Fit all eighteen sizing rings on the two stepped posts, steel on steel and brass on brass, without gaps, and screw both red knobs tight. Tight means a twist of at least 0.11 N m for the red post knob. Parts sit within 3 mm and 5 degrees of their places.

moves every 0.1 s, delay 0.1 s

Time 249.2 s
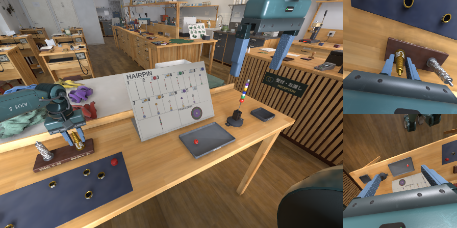C536 R549528333500600500407500464110e603493285 L408608352500600500413500452031e400538279

L500499500
L500493500
L501487497
L507485488
L513488478
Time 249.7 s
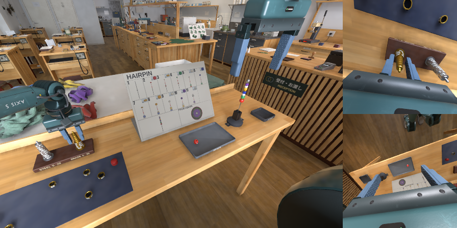C536 R549528333500600500407500464110e602493285 L408605351500600500413500452031e399537278

L521494468e480480481
L526500463e481484481
L532506464e487489486
L536511469e493496492
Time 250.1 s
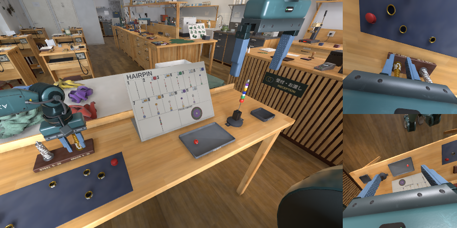C536 R549528333500600500407500464110e602493285 L417603338500600500412500452031e391530271

L540514472
L540516474
L535515478
L528515482
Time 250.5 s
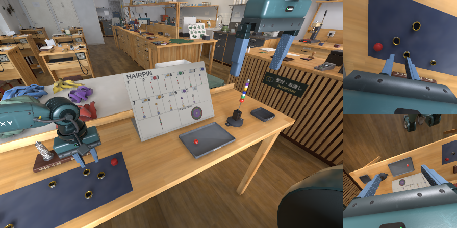C536 R549528333500600500407500464110e602493285 L433609326500600500413500452031e390528269

L517515489
L509513495
L503508498
hold
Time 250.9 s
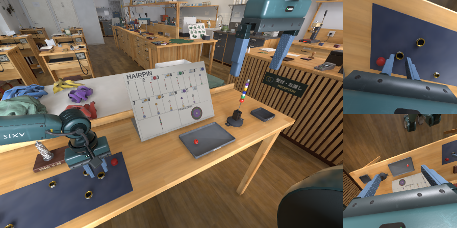C536 R549528333500600500407500464110e602493285 L439614322500600500413500451031e391530271

hold
hold
L500506501
L499511501
L500511500
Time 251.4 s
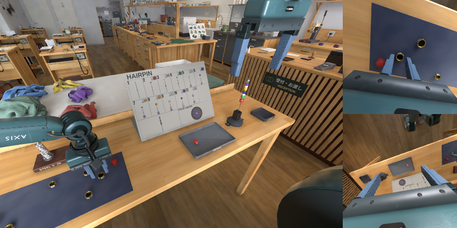C536 R549528333500600500407500464110e602493285 L439616322500600500413500451031e391531271

L500507500
L500504500
hold
hold
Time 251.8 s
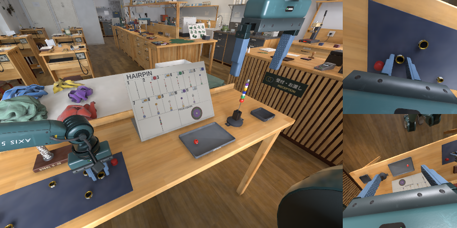C536 R549528333500600500407500464110e602493285 L439619322500600500413500452031e392533272

hold
L500500500500500500486
hold
hold
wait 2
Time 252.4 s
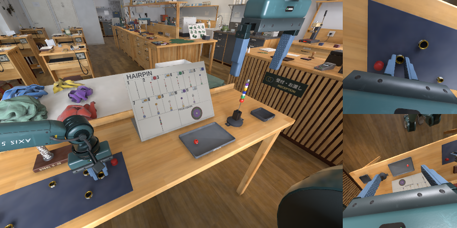C536 R549528333500600500407500464110e602493285 L439619322500600500413500452022e392533272

L500500500500500500491
L500496500
L499488500
L496478503
L490470508e499484496
L482466516
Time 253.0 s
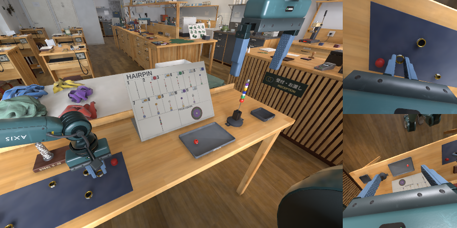C536 R549528333500600500407500464110e602493285 L438614323500600500412500452021e391531271

L473468523
L468471526
L467471528
L466472529
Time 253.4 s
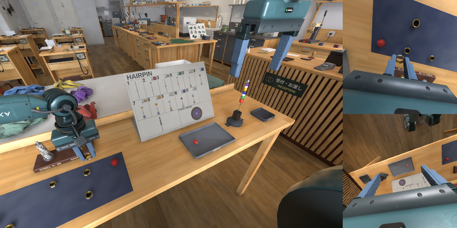C536 R549529333500600500407500464110e603493285 L429601331500600500412500452021e390527269

L466475531
L468483530
L471491530
L478496525
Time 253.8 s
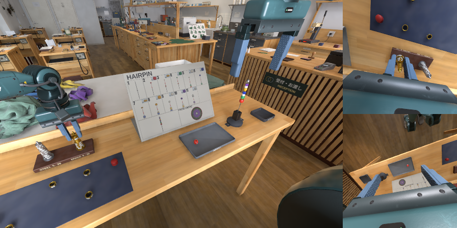C536 R549529333500600500407500464110e603493285 L415591344501600500412500452021e394526272

L485499518500499501500
L491500510
L496501504
hold
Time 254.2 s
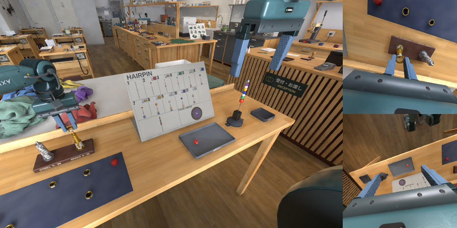C536 R549529333500600500407500464110e603493285 L408590352500600499413500451021e400529277

hold
hold
L500508500
L500516500
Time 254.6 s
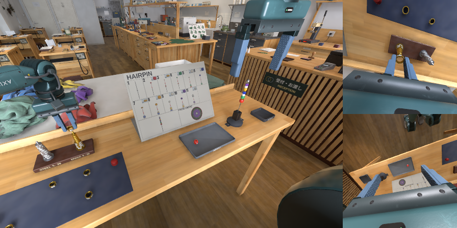C536 R549529333500600500407500464110e603493285 L407591352500600500413500451021e400529278

L500525500
L500529500
L500527500
L500521501
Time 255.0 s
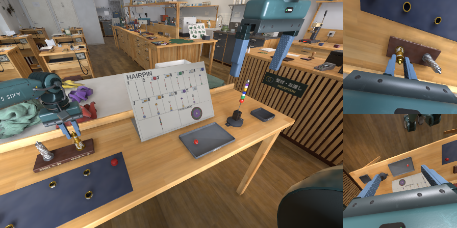C536 R549529333500600500407500464110e603493285 L408601352500600500413500451021e400534278

L500513500
L500509500
hold
hold
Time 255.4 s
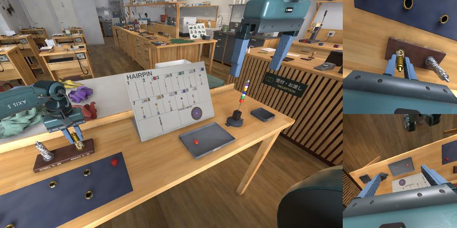C536 R549529333500600500407500464110e603493285 L408606352500600500413500451021e400537279

L500501500
hold
L500501500500501500510
L500501500500501500508
L500501500500500500500
hold
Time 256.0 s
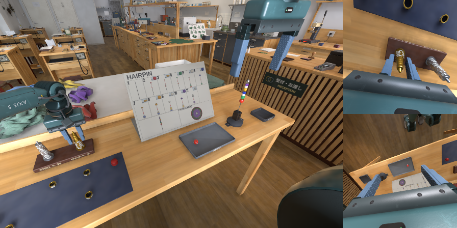C536 R549529333500600500407500464110e603493285 L408607352500600500413500452031e400538279

L500498500
L500493500
L501487498e498489497
L507486488
L513489477
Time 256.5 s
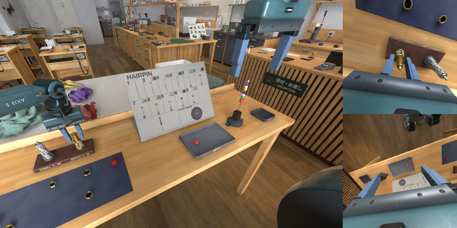C536 R549529333500600500407500464110e603493285 L408604352500600500413500451029e400536278

L519496467
L524502461
L527513461
L526521465e488498487
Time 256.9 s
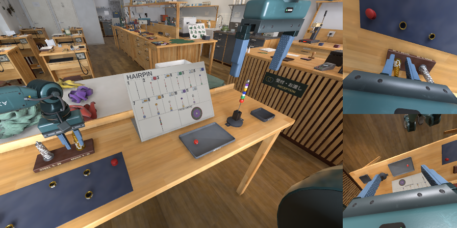C536 R549529333500600500407500464110e603493285 L415602340499600500413500451029e391530270

L522525471
L518523478
L511520486
L505515494
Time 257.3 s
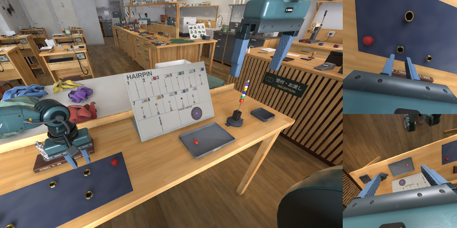C536 R549529333500600500407500464110e603493285 L424611327500600500413500451029e387530266

L501509498
hold
hold
hold
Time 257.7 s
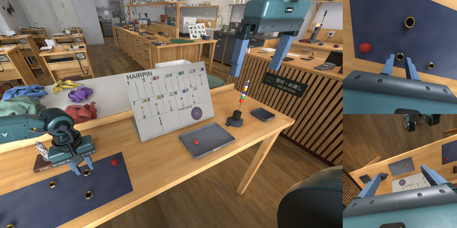C536 R549529333500600500407500464110e603493285 L425615325500600500413500451029e387532267

L500506500
L499512500
L499512500
L500507501
L501503500
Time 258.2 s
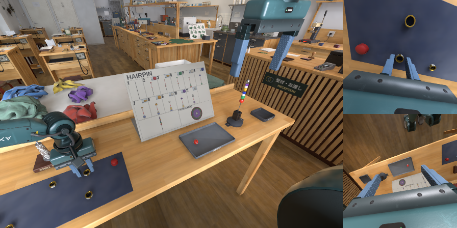C536 R549529333500600500407500464110e603493285 L425618325500600500413500451029e387534267

L500501500
hold
L500500500
L500500500500500500486
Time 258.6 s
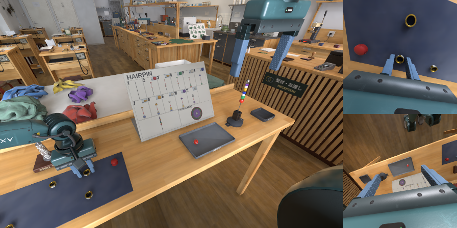C536 R549529333500600500407500464110e603493285 L425619325500600500413500451029e387534267

hold
L500500500
hold
L500499500500500500491
L500492500
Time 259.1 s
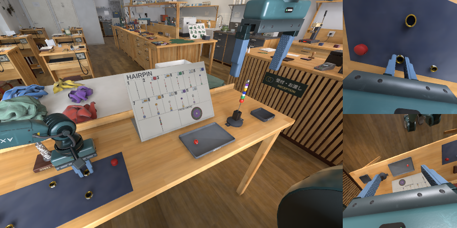C536 R549529333500600500407500464110e603493285 L425619325500600500413500451021e387534267

L499483502
L496471507
L491464512
L486459521
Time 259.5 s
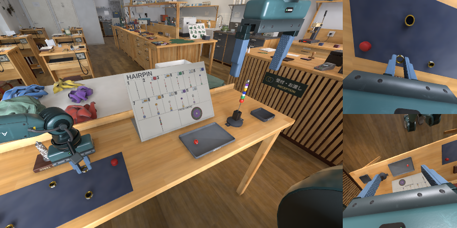C536 R549529333500600500407500464110e603493285 L424613326500600500413500451020e387532266

L481461527e509487506
L478463533e514489511
L476468535e517494515
L477479534e519501518
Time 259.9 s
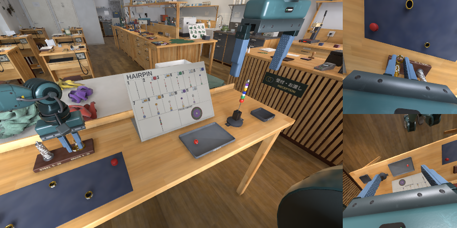C536 R549528333500600500407500464110e603493285 L417596337500600500413500451020e390526268

L480490532e521506519
L484497525
L489499517
L494501508
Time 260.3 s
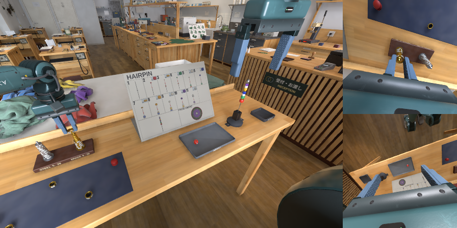C536 R549528333500600500407500464110e603493285 L409590350500600499413500451020e398528276

hold
hold
hold
L500506500
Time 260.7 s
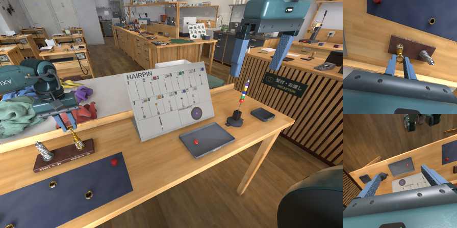C536 R549528333500600500407500464110e603493285 L408590352500600500413500451020e400529278

L500514501
L500522500
L500526500
L500523500
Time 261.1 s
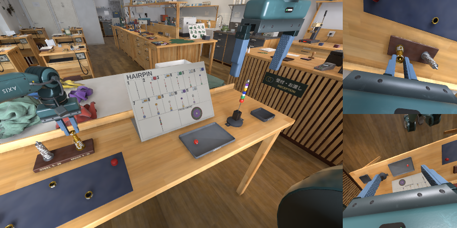C536 R549528333500600500407500464110e603493285 L408597352500600500413500451020e400531278

L500518500
L500512500
L500508500
hold
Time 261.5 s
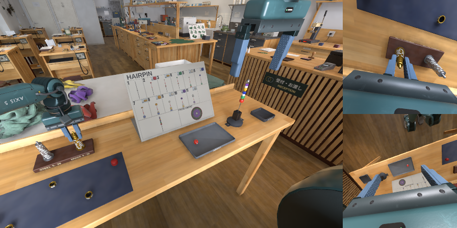C536 R549528333500600500407500464110e603493285 L408604352500600500413500451020e400535278

L500501500
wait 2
L500501500500500500510
L500501500500500500508
hold
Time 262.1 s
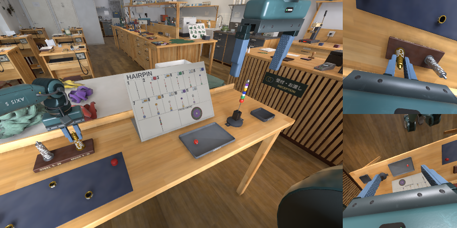C536 R549528333500600500407500464110e603493285 L408604352500600500413500451022e400536279

hold
L500496500
L500490500
L504486494
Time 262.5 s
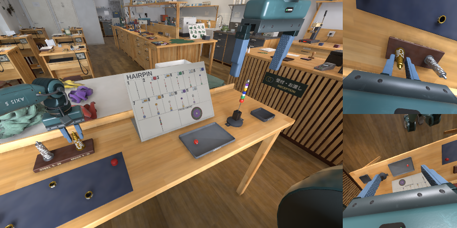C536 R549528333500600500407500464110e603493285 L408604352500600500413500451028e400536278

L510486483
L516491472
L521496463e477482476
L525503459
